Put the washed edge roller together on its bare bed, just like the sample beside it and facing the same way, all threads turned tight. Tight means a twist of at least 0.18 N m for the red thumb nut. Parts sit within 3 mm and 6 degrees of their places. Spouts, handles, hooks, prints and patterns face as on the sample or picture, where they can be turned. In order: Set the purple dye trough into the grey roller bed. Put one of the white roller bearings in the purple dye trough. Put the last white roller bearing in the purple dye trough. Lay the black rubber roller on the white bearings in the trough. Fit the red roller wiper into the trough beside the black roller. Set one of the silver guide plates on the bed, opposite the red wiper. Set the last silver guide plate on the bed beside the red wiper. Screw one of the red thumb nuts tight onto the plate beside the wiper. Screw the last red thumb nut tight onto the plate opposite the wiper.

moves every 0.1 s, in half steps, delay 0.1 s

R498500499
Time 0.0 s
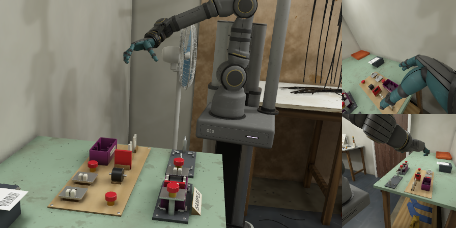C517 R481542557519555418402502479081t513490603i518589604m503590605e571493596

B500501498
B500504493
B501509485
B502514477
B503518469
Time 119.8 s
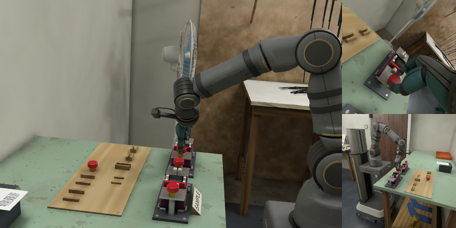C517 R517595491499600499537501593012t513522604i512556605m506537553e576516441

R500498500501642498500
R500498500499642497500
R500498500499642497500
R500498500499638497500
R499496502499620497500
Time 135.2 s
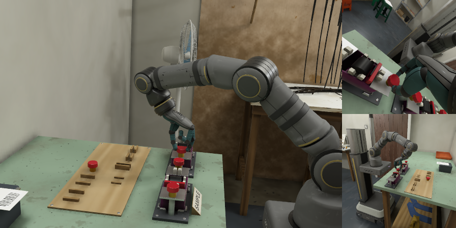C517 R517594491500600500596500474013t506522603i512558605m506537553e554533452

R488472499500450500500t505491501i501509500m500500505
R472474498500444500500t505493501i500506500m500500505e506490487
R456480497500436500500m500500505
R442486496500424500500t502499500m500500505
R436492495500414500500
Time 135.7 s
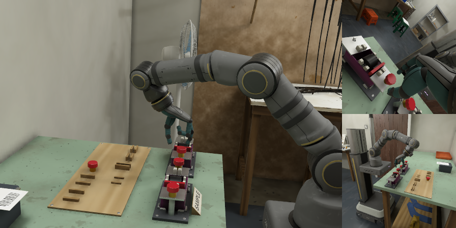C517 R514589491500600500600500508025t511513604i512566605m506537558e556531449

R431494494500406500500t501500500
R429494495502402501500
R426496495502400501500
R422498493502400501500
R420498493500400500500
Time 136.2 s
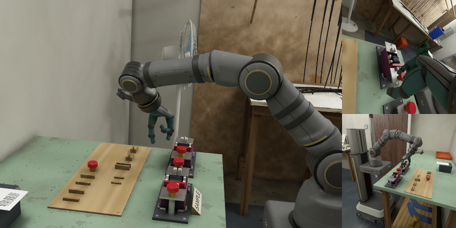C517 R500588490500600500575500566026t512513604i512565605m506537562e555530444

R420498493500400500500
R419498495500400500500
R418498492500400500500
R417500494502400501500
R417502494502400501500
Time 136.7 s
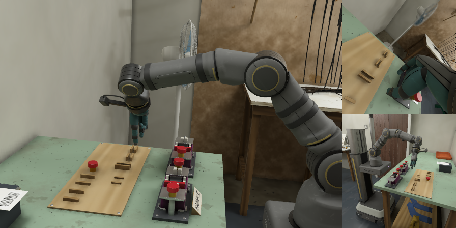C517 R484587488501600499516500599026t512513604i512565605m506537562e557528442

R417502494499400502500
R417504494499400502500
R416508496499402502500
R417514497501406503500
R422524497501422503500
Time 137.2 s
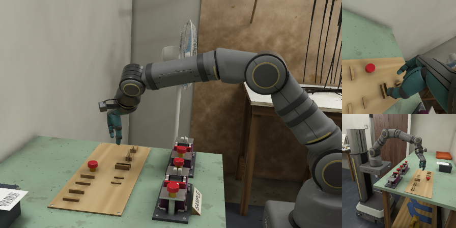C517 R466588487501600500443501582026t512513604i512565605m506537562e557529448

R429530497499442502500
R445530499499464502500
R463524501
R480514501
hold
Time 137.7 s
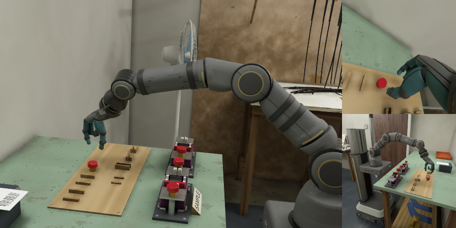C517 R454594486501600500420500560026t512513604i512565605m506537562e552537454

hold
hold
hold
R502510501
R502522501
R502540501
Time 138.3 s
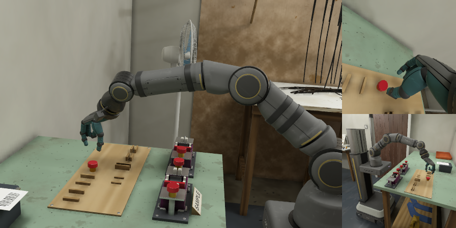C517 R453594486500600500419500559026t512513604i512565605m506537562e551537454

R499554502
R499558502
R500552500e494514508
R502542501
R502530501
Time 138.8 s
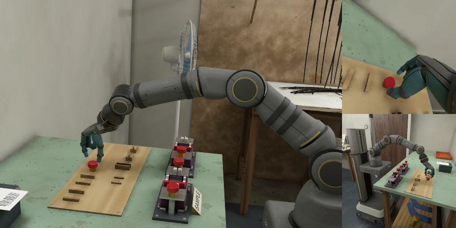C517 R453604486500600500420500559026t512513604i512565605m506537562e550539454

R500518500
hold
hold
hold
hold
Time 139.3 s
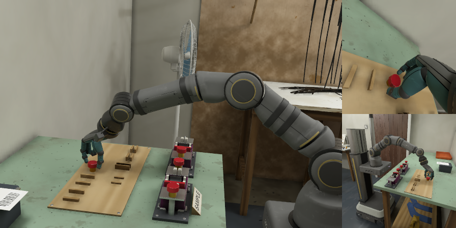C517 R453608486500600500420500559026t512513604i512565605m506537562e550541455

Rt501506500i501494500
Rt501511500i501489500
Rt500512500i500488500
Rt500502500i500498500
Rt501506498i501494498m500500499
Rt501512496i502488496m500500497
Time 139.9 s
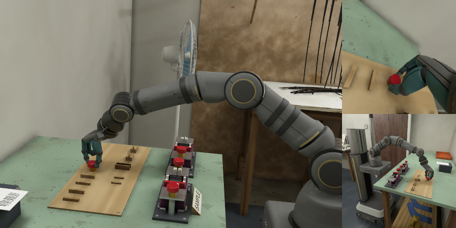C517 R453608486500600500420500559014t512520605i513558606m506537562e550541455

Rt501515496i502485496
Rt501515496i502486496m500500497
R502494501i502485496m500500497
R502486501
R502472501m500500497
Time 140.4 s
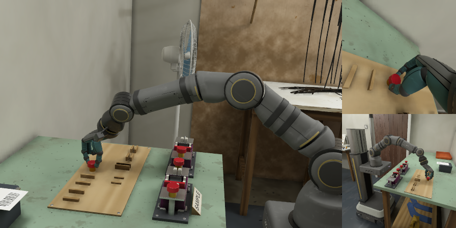C517 R453608486500600500420500559012t513522604i513556605m506537558e550540455

R502456501
R508438506500492500500
R516420511500480500500t502515496m500500498
R532418520498466499500
R547426530498450499500
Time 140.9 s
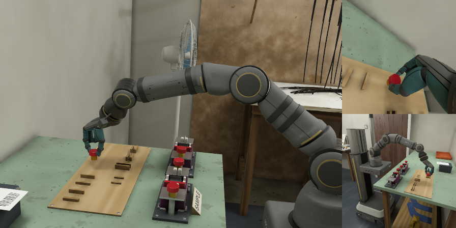C517 R455597487500600500416500555012t513522604i513556605m506537555e552537456

R562444537500438500500m500501498
R576462545500428500500
R589478551500420500500
R600492559500412500500
R608498565499406502500
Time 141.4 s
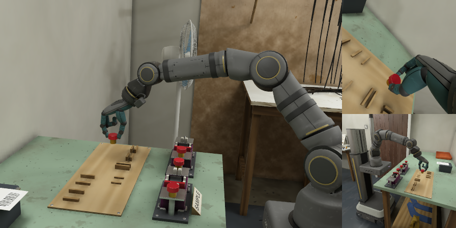C517 R469588495501600500401501513012t513522604i513556605m506538553e566531467

R613502568499404502500
R615502569497402501500
R615504569497400501500
R617506570497400501500
R617506570497400501500
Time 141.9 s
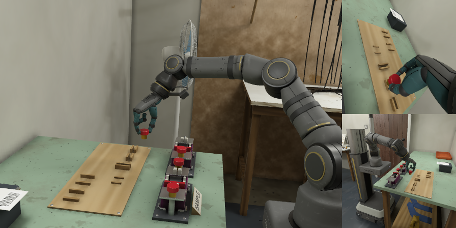C517 R491589508500600501414501449012t513522604i513556605m506538552e579538483

R615508569498404499500
R612508567498412499500
R605508560499430497500
R591508551499452497500
R572506537499472497500
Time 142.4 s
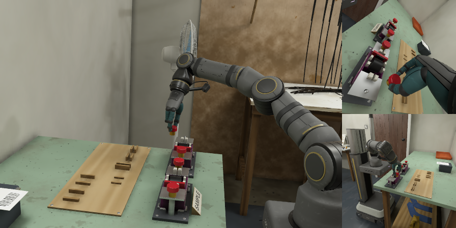C517 R514590523498600500460500408012t513522604i513556605m506538552e574553490

R551506528
R532504517
hold
R506500502499500497500
hold
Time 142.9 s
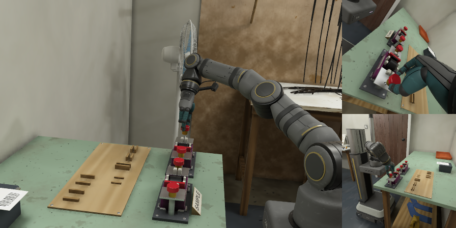C517 R521590527499600500465500406012t513522604i513556605m506538552e575555491

hold
R500500500
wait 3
R500504500
R500508500499500502500
R500510500
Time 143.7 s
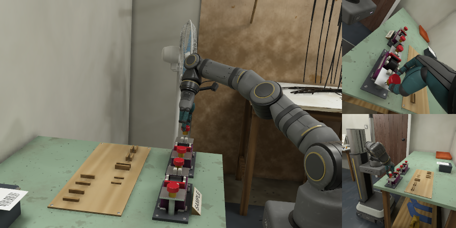C517 R521591527500600500465500406012t513522604i513556605m506538552e575555491

R500510500
R499510502
R500510500
R500510500
R500510500
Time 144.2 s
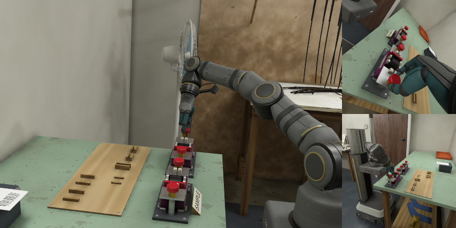C517 R521593527499600499465499406012t513522604i513556605m506538552e576555492

hold
R498504499
hold
hold
hold
R498500499500514500500
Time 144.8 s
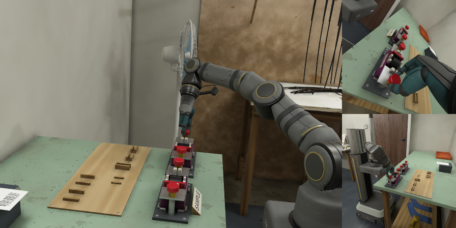C517 R521594527499600499465499406012t513522604i513556605m506538552e576555492

R498500499500530500500
R498500499500556500500e582452508
R497500501500582500500
R497500501500608500500
R498500499500628500500
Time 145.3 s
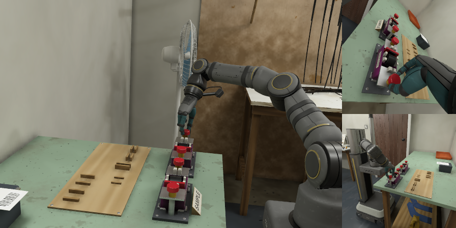C517 R521594527499600500437500422012t513522604i513556605m506538552e587549493

R498502499498642499500
R498502499497648501500
R500502500499650502500
R500504500500648500500
R500504500500640500500
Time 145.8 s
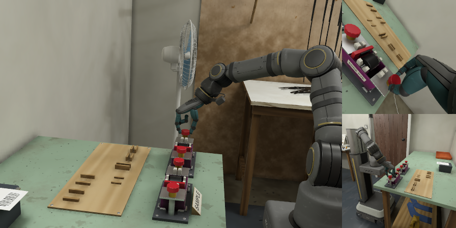C517 R521594527501600499402501518013t512521604i513555605m506538552e601523474

R500504500502630501500
R500502500502620501500
R500500500502614501500
R498500499502612501500
R498500499503620499500
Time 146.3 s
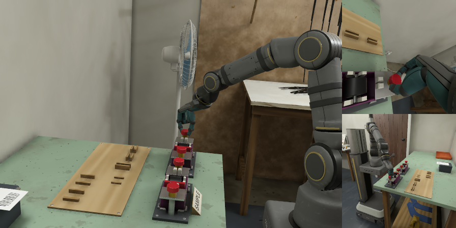C517 R521594527500600498448502586012t511522604i513556605m506538552e588515456

R499500502504632498500t505514496
R499500502505644496500e423532513
R499500502505648496500
R499500502505650496500
R497500501502650497500
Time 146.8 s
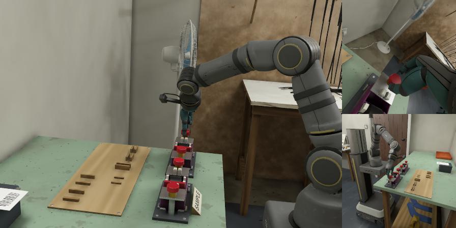C517 R522594527498600498530502595012t514522604i513556605m506538552e577519456

R497500501502652497500t502516496i502487496
R497502498501650496500
R497502498501636496500
R497502498499614497500
R498502496499578497500
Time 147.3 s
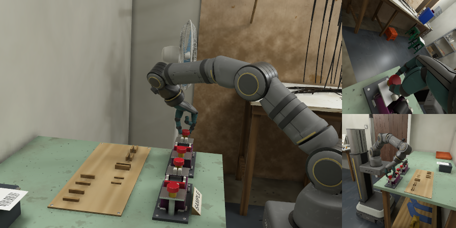C517 R522594527499600501597501526012t511521604i514555605m506538552e559537466

R498502496498544499500t506516496
hold
hold
hold
hold
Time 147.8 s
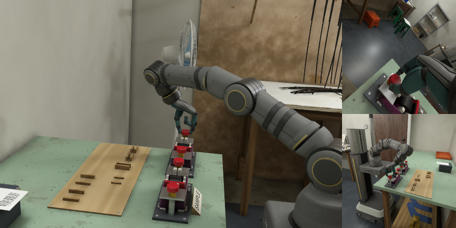C517 R521594527499600500600501499012t512522604i514556605m506538552e554549472

R497502501499488497500t503510497i500490497
R497502501499474497500t501502500i500498500
R499500502500450500500t499499500i500501500
R500500500500426500500t500498500i501501500e534412458
R500500500500396500500t500498500i501501500
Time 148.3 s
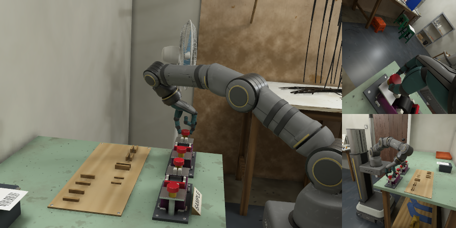C517 R521594527500600500599500516014t513521604i513558606m506538552e555546470

R498500499500374500500t500497500i501502500
R499498497500360500500t500494500i500505500m500499502
R498498496501352498500m500499506
R499500497501350498500t500497500i499503500m500499507
R499500494500350500500m500499506
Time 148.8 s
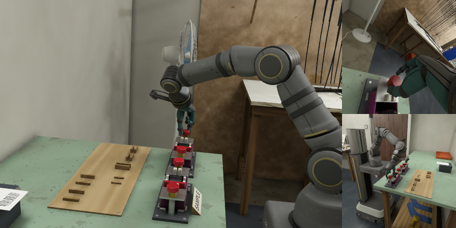C517 R521594527500600500551500586022t513515604i514562605m506537556e568525459

R501500496500356500500i499501500m499500504
R499500494500360500500m499500503
R499500497502370501500
R499500502502380501500
R499498504502388501500e561504549
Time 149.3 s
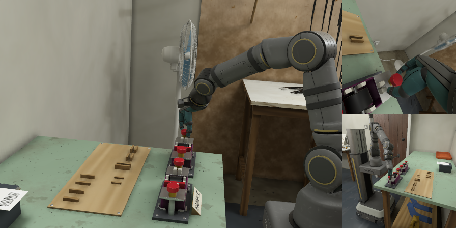C517 R521595526501600499450502587022t513515604i513564605m505536562e587515455

R500498507501386503500
R498496506499380504500
R497492505498370506500
R495490504498360506500
R496490502497354505500
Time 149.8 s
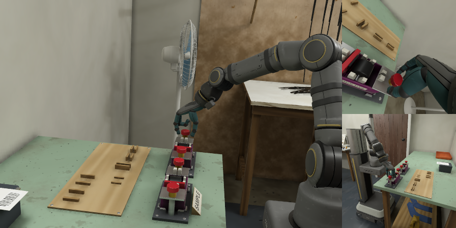C517 R521595526503600501402502521023t513515604i513564605m505536562e599522472

R499492502497352505500
R501496503495350504500
R503500502496352502500
R503502502497366501500
R503504499498388499500
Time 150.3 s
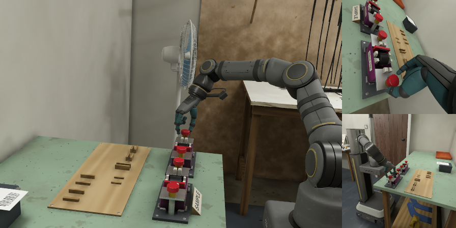C517 R521593527500600501431500428023t513515604i513564605m505536562e591544491

R502504497498422499500
hold
hold
hold
hold
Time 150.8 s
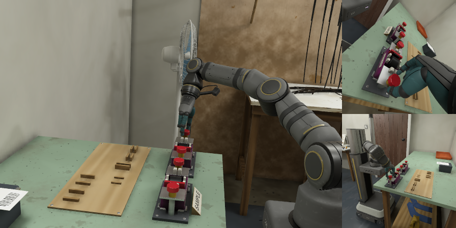C517 R521594527500600500459500409023t513515604i513564605m505536562e579553493

hold
hold
hold
R497498501
R497498501500498500500
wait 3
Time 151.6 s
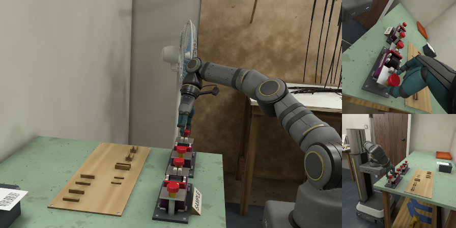C517 R521594527500600500460500409023t513515604i513564605m505536562e579553492

hold
R500500500500504500500t500504500i500496500
R500500500500508500500t500510500i500490500
R500498500500520500500t500503500i500496500
R498498499500534500500t501507499i501493499m500500499
R498498499500558500500t500499500i500496500m500500501
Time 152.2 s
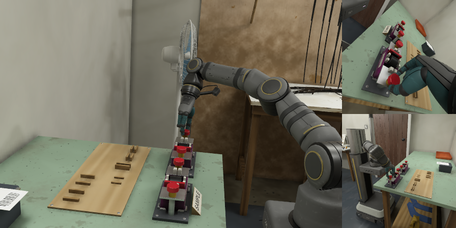C517 R521594527500600500452500412014t512520604i513558605m505536562e582551493

R498498499500584500500i500495500
R501498498500610500500t501504499i500497499
R501500498500628500500t502512497i501491497m500500498
R503500499500640500500t503519495i502487495
R501502498500644500500m500500497
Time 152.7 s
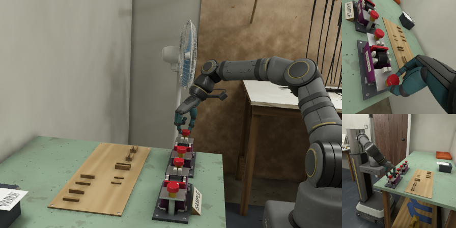C517 R521594527501600500410501457013t511520604i513554605m505536562e596538488

R502502497500648500500i502487496m500500497
R502502497502646501500
R502502497502636501500t506517496m500500497
R499500497503624502500t507517496
R498500496502614504500
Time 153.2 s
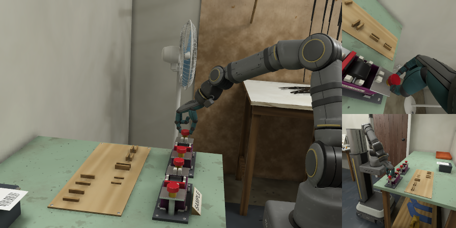C517 R521594527502600499418502558011t509522604i513555605m505536557e593517462

R496500495502610504500t507515496i502485495m500500497
R495500497501608503500
R494500498502616501500
R496500499503628499500t507514496m500501498e438518499
R494498501504638498500
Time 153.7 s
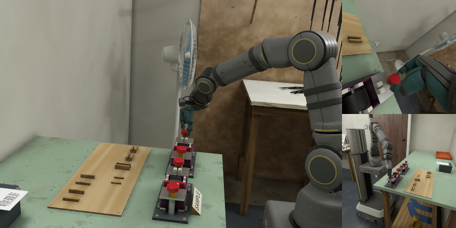C517 R522594527499600497482503598011t510523604i513556605m505536554e582516454

R494498501505646496500
R493498500505648496500
R493500500504648498500
R494500498504648498500
R493500500502646497500
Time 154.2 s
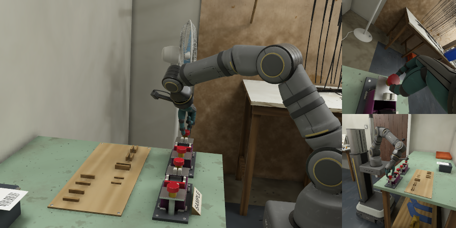C517 R522594527499600499574501568012t510522604i513555605m505537553e565528461

R493500500501634498500
R496500499501614498500t508516496i501486496
R496500499501580498500
R497500501499546497500
hold
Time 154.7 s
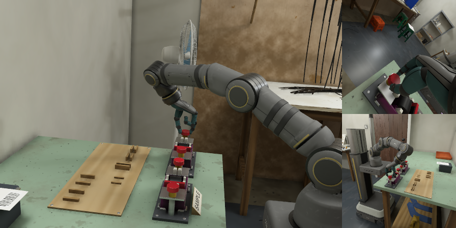C517 R521594526500600500600500503011t512523604i512557605m505537553e554548471

hold
R499500502500502500500
hold
hold
hold
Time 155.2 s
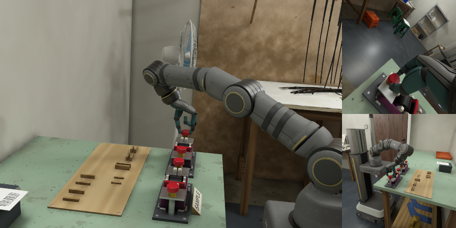C517 R521594526500600500600500499011t513523604i512556605m505537553e554550472

R499500502
hold
hold
Rt504514496i503484495
Rt503511497i502487496
R501500503500490500500t501504499i501495499
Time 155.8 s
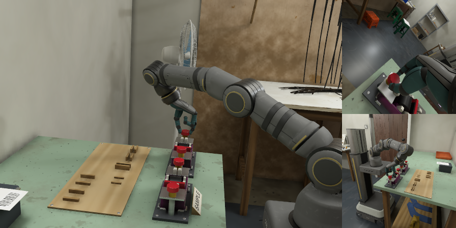C517 R521594526500600500600500499011t513523604i512556605m505537553e554550472

R499500504500476500500t500499500i500501500
R499500504500452500500t500499500i500501500
R499500504500428500500t500499500i500502500
R499498502500398500500t501498500i500502500
R500498500500376500500t501495500i500505500m500500501
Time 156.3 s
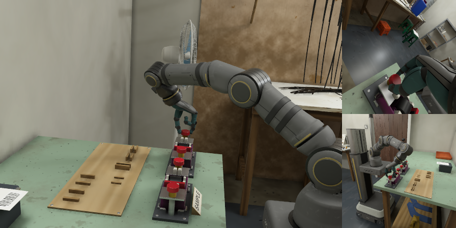C517 R521594527500600500597500526015t513521604i512559605m505537553e556542468

R501498498500360500500t500493500i500505500m500499505
R501500498501354498500t499495500m500500505
R499500497500350500500m500500505
R499502497500350500500m500500505
R499502497500356500500
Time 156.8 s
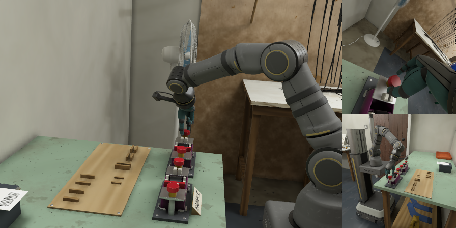C517 R521594527500600499534501594023t513515604i512564605m505537558e570522456

R498502496500362500500m500500503
R498500499502372501500
R499498502502382501500
R499498504503388502500e560502543
R498498506501388503500
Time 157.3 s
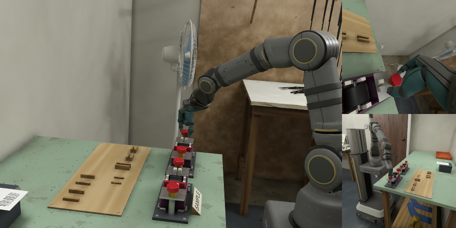C517 R521595526501600499446502584023t513514604i512564605m505537562e585515454

R498498506501384503500
R495494504499376504500
R494492501498366506500
R496492502497356505500
R498492503497352505500
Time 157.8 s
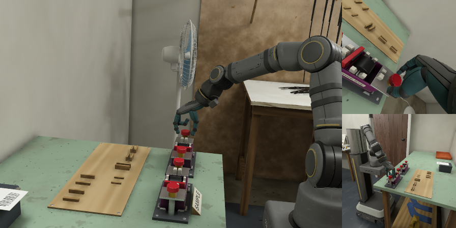C517 R521595527503600501401502517023t513514604i512564605m505537562e597520469

R501496503495350504500
R502500501496350502500
R502502501497362501500
R503504499498382499500
R503504499498412499500
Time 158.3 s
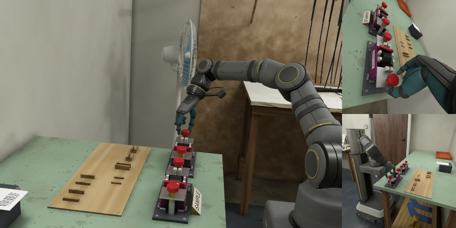C517 R521593527500600501433500425023t513514604i512564605m505537562e591541490

R502504497498446499500
hold
hold
hold
hold
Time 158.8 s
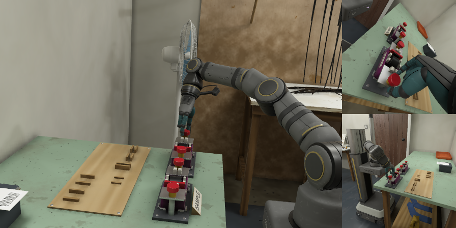C517 R521594527500600500460500409023t513514604i512564605m505537562e578553492

R498498499500504500500t500502500i500497500
R499498502500508500500t500508500i500492500
R500498500500520500500t500512500i501488500
R500500500500534500500t500504500i501495500
R498498499500558500500t500504499i501495498
R500500500500582500500t501509497i501489496m500500497
